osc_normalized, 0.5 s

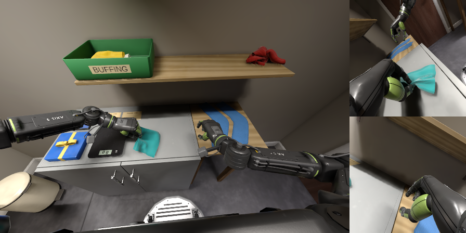R 416 -152 910, 45 22 -86, 89 0 46, 17, tips 15 24 124, 15 69 125, 6 43 74, -10 40 66, -21 39 60. L 434 153 869, 1 -29 -96, 1 96 -29, 0, tips 16 -40 122, 17 -55 123, 7 -45 63, -10 -43 56, -22 -42 51. Base. Camera 101 -6 1380, 67 -5 -74, -8 -100 0

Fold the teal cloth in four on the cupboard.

[0.000, 0.002, 0.000, 0.000, 0.000, 0.000, 0.65, 0.000, 0.000, 0.000, 0.000, 0.000, 0.000, 0.000, 0.000, 0.000, 0.000, 0.000, 0.000, 0.000, 0.000, 0.000, 0.000, 0.133, -0.177, -0.187, 0.008, -0.002, 1.00, 0.000, 0.000, 0.000, 0.000, 0.000, 0.000, 0.000, 0.000, 0.000, 0.000, 0.000, 0.000, 0.000, 0.000, 0.000, 0.000, 0.000, 0.000]
